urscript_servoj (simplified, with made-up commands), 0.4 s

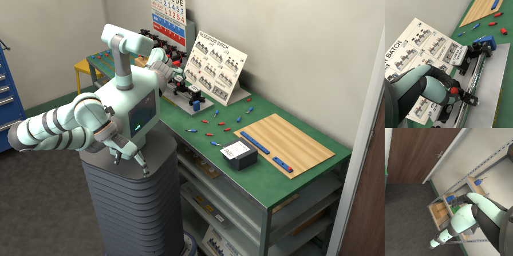R joints 44 126 -10 98 150 -95 42, 353 -432 505, 0 0 -100, 100 0 0, 81, tips 13 -10 103, 18 89 104, 3 90 105. L joints -36 7 100 113 111 -119 0, -102 587 108, 1 0 -100, -79 -61 -1, 24, tips 14 -21 105, 20 -58 106, 6 -58 106. Torso joints 310. Base. Camera 937 -1089 1284, -40 69 -60, 88 47 -4
right: servoj([0.7758, 2.1930, -0.1796, 1.7108, 2.6098, -1.6617, 0.7367])
right: rq_move(0)
right: set_thumb([0.013, -0.010, 0.103])
right: set_index([0.018, 0.089, 0.104])
right: set_middle([0.003, 0.090, 0.105])
left: servoj([-0.6278, 0.1231, 1.7448, 1.9706, 1.9451, -2.0747, 0.0018])
left: rq_move(178)
left: set_thumb([0.014, -0.021, 0.105])
left: set_index([0.020, -0.058, 0.106])
left: set_middle([0.006, -0.058, 0.106])
set_torso([0.310])
set_base([0.000, 0.000, 0.0000])

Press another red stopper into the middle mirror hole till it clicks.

left: servoj([-0.6207, 0.1185, 1.7440, 1.9677, 1.9354, -2.0716, -0.0084])
left: rq_move(184)
left: set_thumb([0.013, -0.023, 0.105])
left: set_index([0.020, -0.056, 0.106])
left: set_middle([0.006, -0.056, 0.106])
set_base([0.000, 0.000, -0.0001])
